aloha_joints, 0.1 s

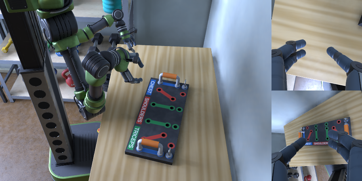R joints 64 25 142 -78 111 -42, 379 -406 1332, 62 15 -77, -35 -82 -45, 45, tips 0 -31 145, 12 31 147, -12 31 147. L joints 21 -12 118 44 -101 62, 447 258 947, 43 1 -90, -13 -99 -7, 42, tips 0 29 145, 12 -30 147, -12 -30 147. Torso joints 730. Base. Camera 244 -1266 2122, 10 69 -72, 99 -15 -1
[0.366, -0.211, 2.054, 0.762, -1.766, 1.081, 0.34, 0.000, 0.029, 0.145, 0.012, -0.030, 0.147, -0.012, -0.030, 0.147, 1.120, 0.432, 2.479, -1.356, 1.932, -0.737, 0.36, 0.000, -0.031, 0.145, 0.012, 0.031, 0.147, -0.012, 0.031, 0.147, 0.730, 0.000, 0.000, 0.000]

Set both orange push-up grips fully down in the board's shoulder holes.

[0.183, -0.131, 2.033, 0.732, -1.746, 1.204, 0.21, 0.000, 0.025, 0.144, 0.012, -0.026, 0.146, -0.012, -0.026, 0.146, 1.047, 0.243, 2.475, -1.589, 1.933, -0.985, 0.13, 0.000, -0.011, 0.139, 0.012, 0.016, 0.143, -0.012, 0.016, 0.143, 0.730, 0.000, 0.000, 0.000]
